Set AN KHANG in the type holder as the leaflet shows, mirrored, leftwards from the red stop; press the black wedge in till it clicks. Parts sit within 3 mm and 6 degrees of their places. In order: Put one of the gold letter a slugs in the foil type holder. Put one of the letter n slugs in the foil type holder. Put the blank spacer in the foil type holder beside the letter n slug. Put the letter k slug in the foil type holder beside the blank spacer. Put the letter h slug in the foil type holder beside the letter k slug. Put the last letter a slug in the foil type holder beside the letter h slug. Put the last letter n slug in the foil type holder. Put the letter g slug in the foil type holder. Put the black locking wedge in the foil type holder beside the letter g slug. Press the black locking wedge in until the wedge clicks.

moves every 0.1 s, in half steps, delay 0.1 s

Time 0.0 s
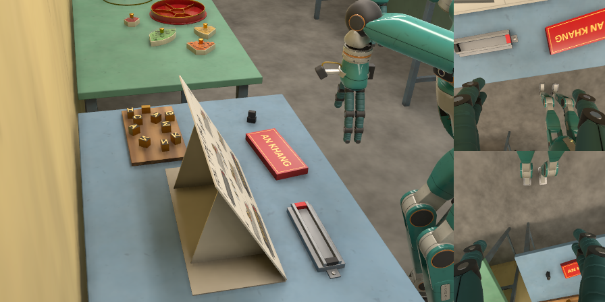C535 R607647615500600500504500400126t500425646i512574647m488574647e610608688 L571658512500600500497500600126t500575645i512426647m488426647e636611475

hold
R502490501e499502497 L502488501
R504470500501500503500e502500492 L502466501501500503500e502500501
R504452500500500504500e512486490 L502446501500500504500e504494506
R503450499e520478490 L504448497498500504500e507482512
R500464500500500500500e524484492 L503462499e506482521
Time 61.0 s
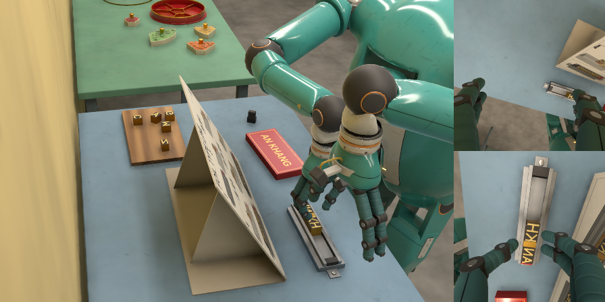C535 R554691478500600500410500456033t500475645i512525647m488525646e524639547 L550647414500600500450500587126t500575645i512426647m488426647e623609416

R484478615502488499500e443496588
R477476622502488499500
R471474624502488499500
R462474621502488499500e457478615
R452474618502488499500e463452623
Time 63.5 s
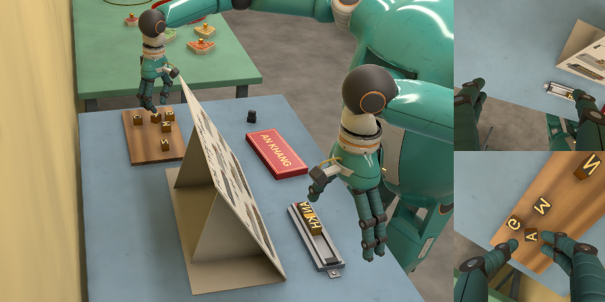C535 R456693583501600500444500417033t500475645i512525647m488525646e514629631 L550647414500600500450500587126t500575645i512426647m488426647e623609416

R499502498
hold
hold
R502508499
R500514500
R500524500500498500500
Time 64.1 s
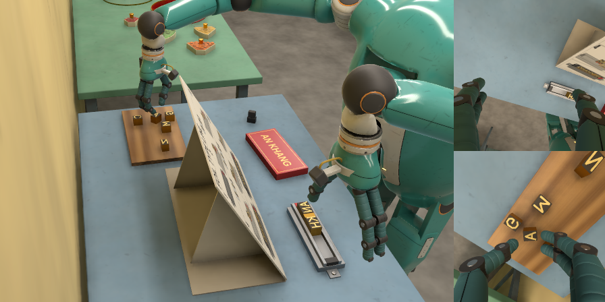C535 R456695583500600500444500417033t500475645i512525647m488525646e513630631 L550647414500600500450500587126t500575645i512426647m488426647e623609416

R500528500
R500526500
R498518501
R500510500
hold
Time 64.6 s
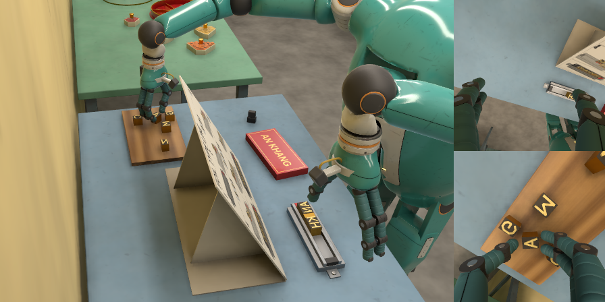C535 R456701583500600500445500417033t500475645i512525647m488525646e513632630 L550647414500600500450500587126t500575645i512426647m488426647e623609416

hold
hold
Rt500508500i500491500m500492500
Rt500512500i500488500m500488500
Rt500508500i500492500m500492500
Rt500501499i500499499m500499499
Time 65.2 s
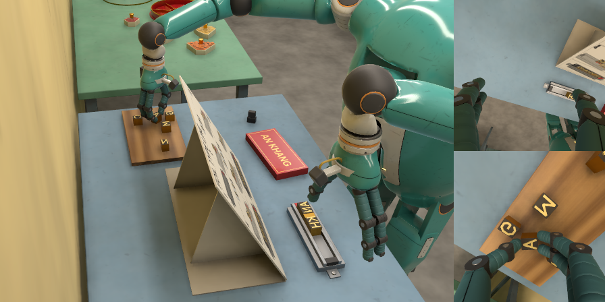C535 R456701583500600500445500417022t500480646i512519648m488519648e513632630 L550647414500600500450500587126t500575645i512426647m488426647e623609416

Rt500505496i500496497m500497497
Rt500509495i500493496m500494496
R500494500i500494497
R500482500498498501500t500510497i500492498m500492498
R502468499
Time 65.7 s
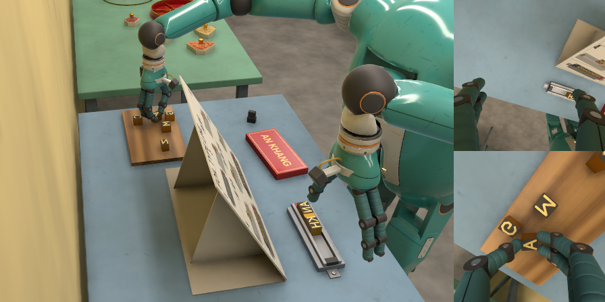C535 R456699583500600500445500416021t500481644i512519646m488519646e514632631 L550647414500600500450500587126t500575645i512426647m488426647e623609416

R509456499501496502500
R522458496500492500500t500509497
R540474494500484500500
R560488491500474500500
R584496486500466500500
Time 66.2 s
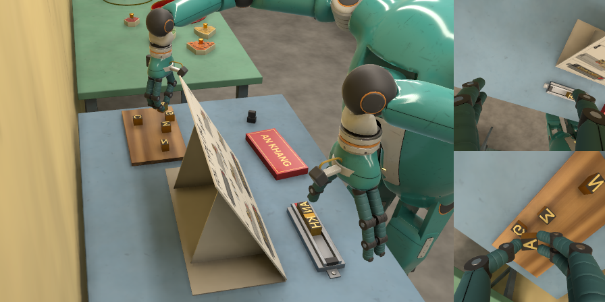C535 R467691581499600500459499409021t500481645i512519647m488519646e516627637 L550647414500600500450500587126t500575645i512426647m488426647e623609416

R601500476502458499500
R613500468500452497500
R615500461500450497500e513484518
R614500453499450498500e504490505
R610500443499450498500
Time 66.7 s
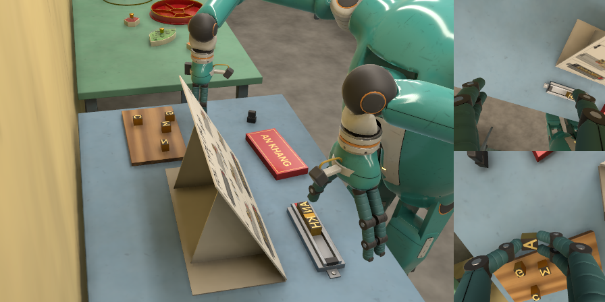C535 R495691573499600500499500400021t500481645i512519647m488519646e521623643 L550647414499600500450500587126t500575645i512426647m488426647e623609416

R605502434500448497500
R596500424500448497500
R587500415500450500500
R581500407500450500500
R572500401499450498500
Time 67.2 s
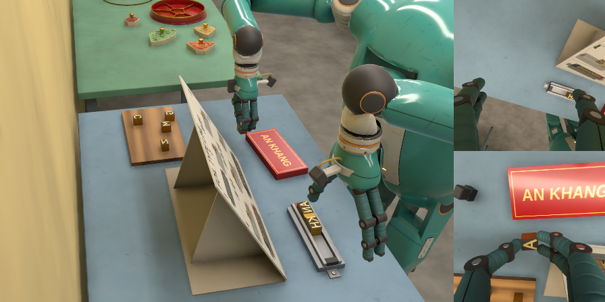C535 R521691552499600500546500411021t500481645i512519647m488519646e512632626 L550647414500600500450500587126t500575645i512426647m488426647e623609416

R566500396500450497500
R558500392499450498500e477522369
R553500388499450498500
R549498386500452500500
R545500384500450500500
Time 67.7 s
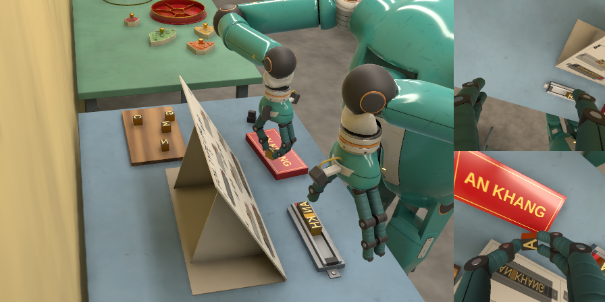C535 R538691519500600500584500446021t500481645i512519647m488519646e507638591 L550647414500600500450500587126t500575645i512426647m488426647e623609416

R542500384497450500500
R540500385497450500500
R538498384498450501500
R536498383498450501500
R538498382499450498500
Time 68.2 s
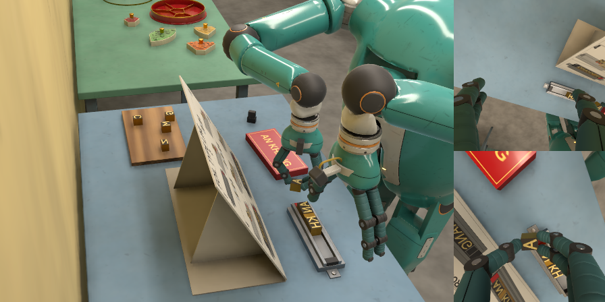C535 R549691490500600500599500487021t500481645i512519647m488519646e516637558 L550647414500600500450500587126t500575645i512426647m488426647e623609416

R535500388499454498500
R530500402498458501500
R523504419497466502500
R517512441497476500500
R509520464497484500500
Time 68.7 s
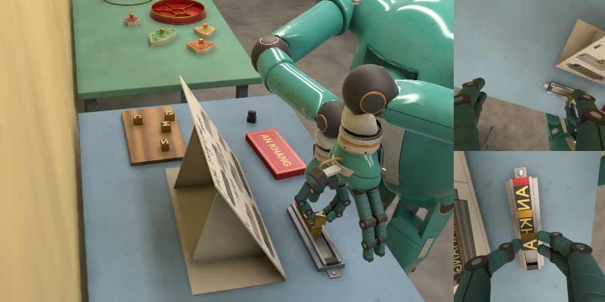C535 R557693465500600500597500524021t500481645i512519647m488519646e532635537 L550647414500600500450500587126t500575645i512426647m488426647e623609416

R503522483
R499518496
hold
R500502500
hold
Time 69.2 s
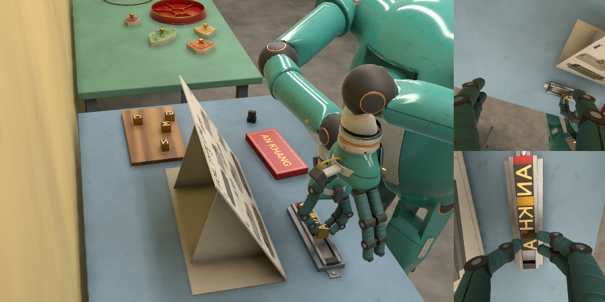C535 R557696464500600499597500525021t500481645i512519647m488519646e534636535 L550647414500600500450500587126t500575645i512426647m488426647e623609416

hold
R499500498
R496502498
R494504499503500500500
R497508500
R499510498
R500512500
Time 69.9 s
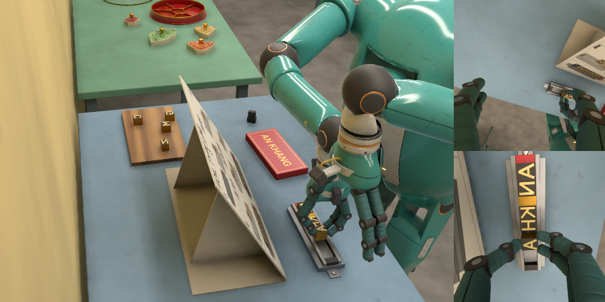C535 R557698463500600501597500525021t500481645i512519647m488519646e535637535 L550647414500600500450500587126t500575645i512426647m488426647e623609416

R498510501
R499508506
R497504510
R497502510
R499502508
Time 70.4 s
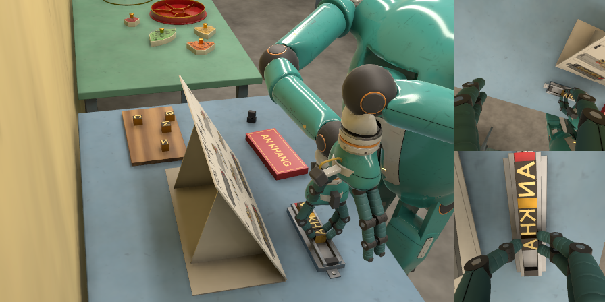C535 R556700465500600501597500525021t500481645i512519647m488519646e534638536 L550647414500600500450500587126t500575645i512426647m488426647e623609416

R499502506
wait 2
Rm500493498
Rt500504499i500496499m500497499
Rt500499500i500501500m500501500
Rt500498500i500502500m500502500
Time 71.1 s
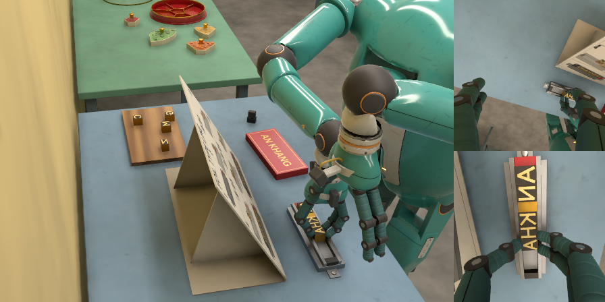C535 R556700465500600500597500525021t500481645i512519647m488519646e533639537 L550647414500600500450500587126t500575645i512426647m488426647e623609416

Rt500497500i500503500m500503500
Rt500497500i500504500m500504500
Rm500503500
Ri500503500
Rt500499500i500503500
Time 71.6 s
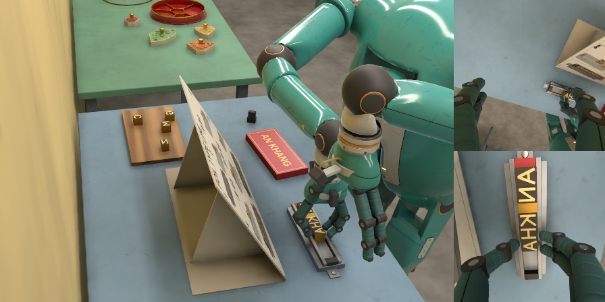C535 R556700465500600501597500525030t500476645i512523646m488524646e533639537 L550647414500600500450500587126t500575645i512426647m488426647e623609416

R500494500t500499500i500502500
R500482500499500498500t500498500i500501500
R496468505499502498500m500501500
R493454515500506500500
R489454530500510500500e470474524
R483464549500516500500
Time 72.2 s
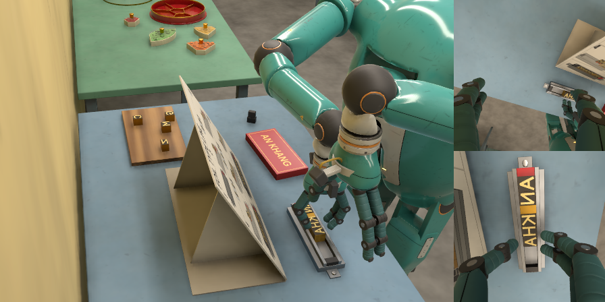C535 R555692468500600500597500522033t500475645i512525646m488524646e529634540 L550647414500600500450500587126t500575645i512426647m488426647e623609416

R474470570500522500500
R468470589502528499500
R463472603502532499500
R459474611502534499500
R456480613502534499500
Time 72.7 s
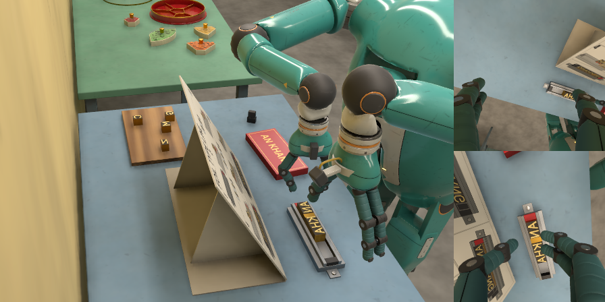C535 R547684490500600499600500498033t500474645i512525646m488525646e513633562 L550647414500600500450500587126t500575645i512426647m488426647e623609416

R456486613502534499500
R453490613503534500500
R450494612503534500500e479488621
R447498612502534499500
R446504610502534499500
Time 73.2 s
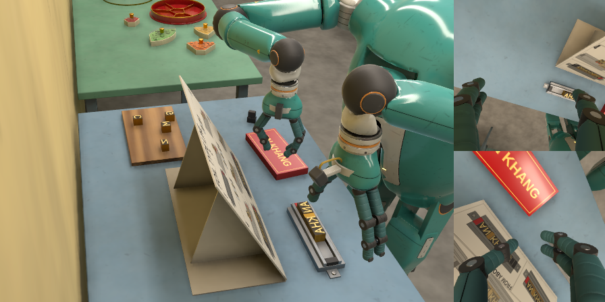C535 R533681521500600499594500466033t500474645i512525646m488525646e506631595 L550647414499600500450500587126t500575645i512426647m488426647e623609416

R441508606502534499500
R436510603503534500500
R430514595501534502500
R427518587500534500500
R422518573502532499500
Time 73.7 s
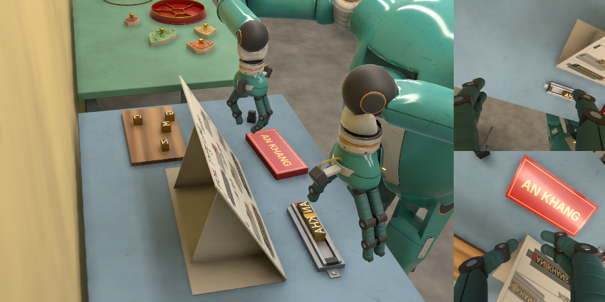C535 R515684549500600500578500437033t500474645i512525646m488525646e512628627 L550647414500600500450500587126t500575645i512426647m488426647e623609416

R417518560501530502500
R419520541501526502500
R421520527500524500500
R421518510500526500500
R417514494501526502500
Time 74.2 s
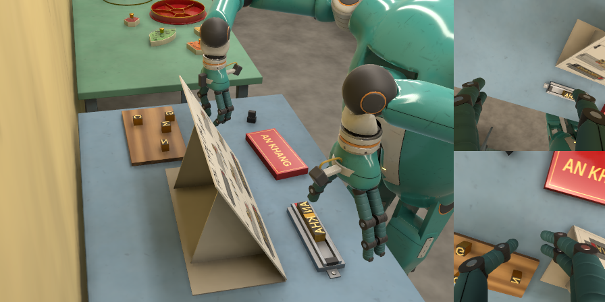C535 R493689561501600500559499419033t500474645i512525646m488525646e514628632 L550647414500600500450500587126t500575645i512426647m488426647e623609416

R415512477501526502500e478512452
R415512465501526502500
R423508454500526503500
R433506452500524503500
R453508462501518502500
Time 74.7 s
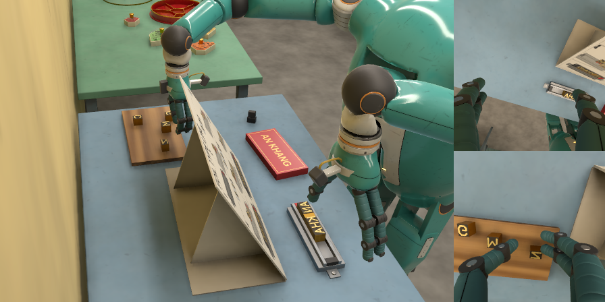C535 R471692553501600500537500407033t500474645i512525646m488525646e508632615 L550647414500600500450500587126t500575645i512426647m488426647e623609416

R474512477501510502500
R487510489
hold
R499500498498500501500
hold
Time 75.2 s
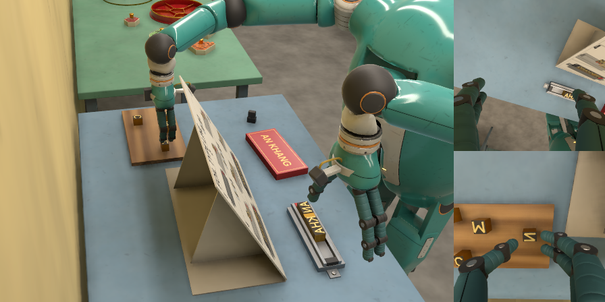C535 R465694548500600500531500405033t500474645i512525646m488525646e507633610 L550647414500600500450500587126t500575645i512426647m488426647e623609416

hold
R500508500500502500500
R500520500
R500530500500502500500
R499532498500504500500
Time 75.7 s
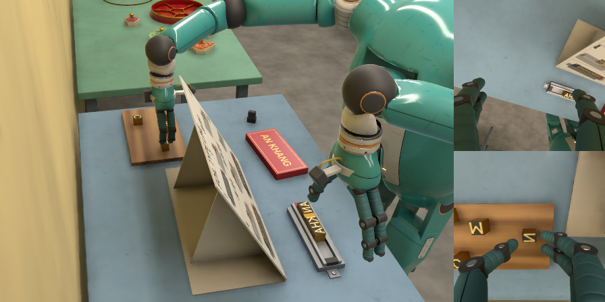C535 R465697548500600500530500404033t500474645i512525646m488525646e508635610 L550647414500600500450500587126t500575645i512426647m488426647e623609416

R499522498
R500510500
R500502500
hold
hold
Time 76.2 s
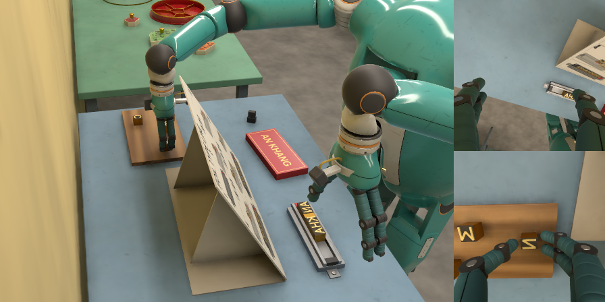C535 R465701548500600500528500404033t500474645i512525646m488525646e508637610 L550647414500600500450500587126t500575645i512426647m488426647e623609416

Rt500508500i500491500m500491500
Rt500511500i500488500m500489500
Rt500511500i500489500m500489500
Rt500501499i500500499m500500499
Rt500505497i500497498m500498498
Rt500509495i500494496m500495497
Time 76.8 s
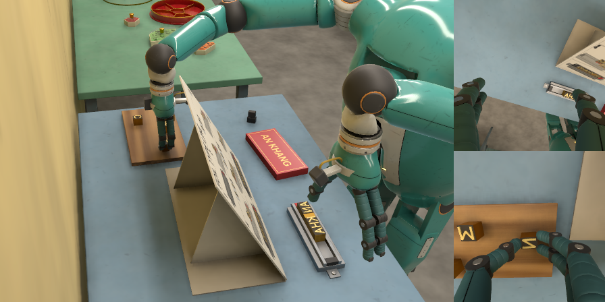C535 R465701548500600500528500404022t500480645i512519647m488519646e508637610 L550647414500600500450500587126t500575645i512426647m488426647e623609416

R500494500
R500482500t500510497i500491498m500492498
R504466502t500508498i500490497m500496499
R509454506500498500500i500489497m500498500
R520458518500492500500t500508497i500488496
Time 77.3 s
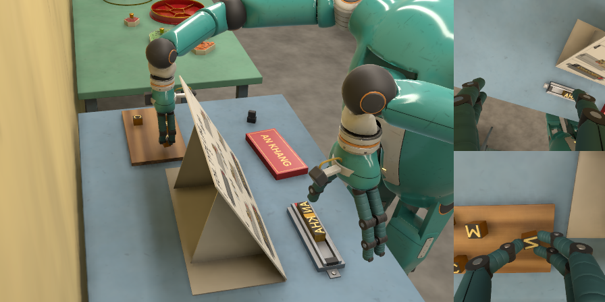C535 R466694548500600500529500404016t500483644i512520647m488513645e508634611 L550647414500600500450500587126t500575645i512426647m488426647e623609416

R539476531500486500500
R560492543500480500500e518480566
R578496550500474500500
R590498546500472500500
R593502534500474497500
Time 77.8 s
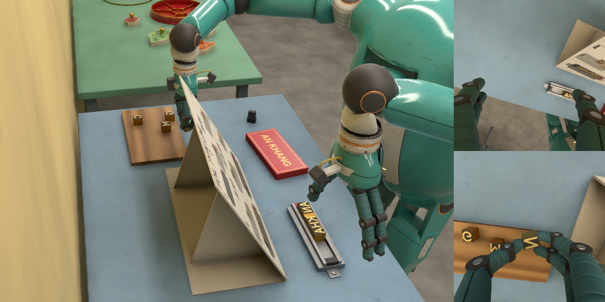C535 R483691560499600500547500412016t500483644i512519647m488514645e513629629 L550647414500600500450500587126t500575645i512426647m488426647e623609416

R592500515500474497500
R590500499500474497500
R592500483499474498500
R588500469500472500500
R585500451502472499500
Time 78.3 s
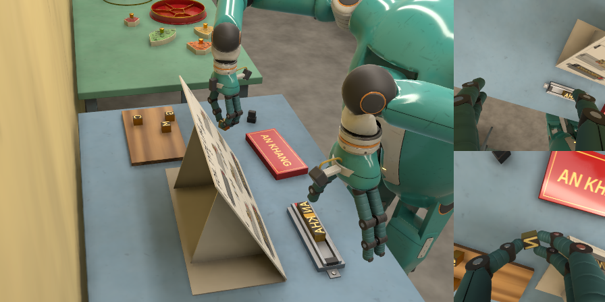C535 R508691559499600499568500426016t500483644i512519647m488514645e515628634 L550647414500600500450500587126t500575645i512426647m488426647e623609416

R583500433500470497500
R579500418499468498500
R576500406500468500500i500487496e468528390
R568498399500468500500
R562498391499466498500
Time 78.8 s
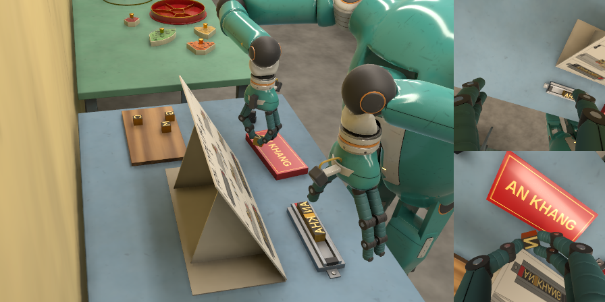C535 R530691536499600500586500450016t500483644i512519647m488514645e507636608 L550647414500600500450500587126t500575645i512426647m488426647e623609416

R555500389500466497500
R550500388500468500500
R546500386498468501500
R545498384497466500500
R539498383499466498500
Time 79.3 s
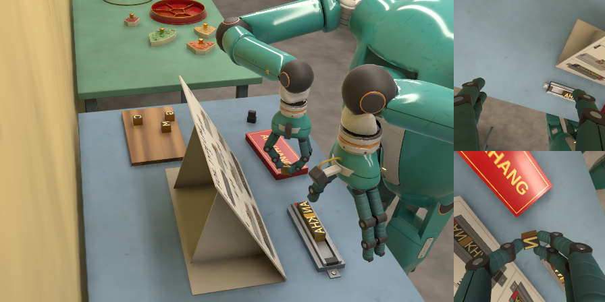C535 R544691505500600500598500480016t500483644i512519647m488513645e511639572 L550647414500600500450500587126t500575645i512426647m488426647e623609416

R536498383499466498500
R535500381498466501500
R534500379498468501500
R529498386497470500500
R522498398497472500500
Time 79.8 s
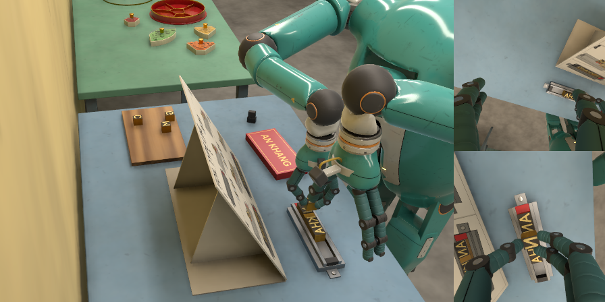C535 R554691473500600501599500511016t500483644i512519647m488513645e526636543 L550647414500600500450500587126t500575645i512426647m488426647e623609416

R518504418497476500500
R513514439498482501500
R506520461498490501500
R502524482t500508498i500486495m500500501
R499518496497498500500
